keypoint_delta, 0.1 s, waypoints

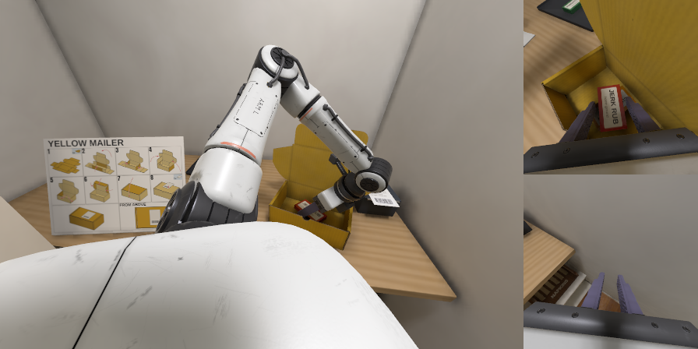R 351 311 -37, 59 78 21, 30 3 -95, 30. L 167 425 436, -30 84 46, 84 0 55, 71. Base. Head 80 33. Camera 1314, 0 54 84, 100 0 0

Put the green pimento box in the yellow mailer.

L501436500499500501499500500 B500500500 E496500
